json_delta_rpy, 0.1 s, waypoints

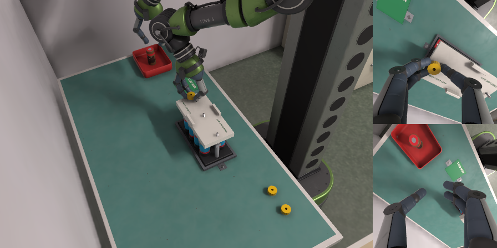R 368 -287 900, 0 0 -100, -85 53 0, 34, tips 0 -26 145, 12 25 147, -12 25 147. L 345 -50 834, -1 -1 -100, -45 90 -1, 17, tips 0 18 145, 12 -16 146, -12 -16 145. Base. Camera 635 618 1557, -24 -60 -76, -90 43 -6

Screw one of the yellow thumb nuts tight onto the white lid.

{"right": {"position": {"x": -0.1, "y": 0.4, "z": 0.2}, "rotation": {"roll": 0.1, "pitch": -0.1, "yaw": 0.5}, "thumb": {"thumb_x": 0.0, "thumb_y": -0.3, "thumb_z": 0.1}, "index": {"index_x": 0.0, "index_y": -0.1, "index_z": 0.1}, "middle": {"middle_x": 0.0, "middle_y": -0.1, "middle_z": 0.1}}, "left": {"position": {"x": 1.2, "y": -0.4, "z": 0.3}, "rotation": {"roll": 0.6, "pitch": -0.4, "yaw": -53.9}, "grip": 0.02, "thumb": {"thumb_x": 0.0, "thumb_y": -8.7, "thumb_z": -2.8}, "index": {"index_x": 0.0, "index_y": 7.5, "index_z": -2.0}, "middle": {"middle_x": 0.0, "middle_y": 7.3, "middle_z": -2.4}}, "base": {"forward": 0.4, "left": 0.3, "turn_left": 0.0}}
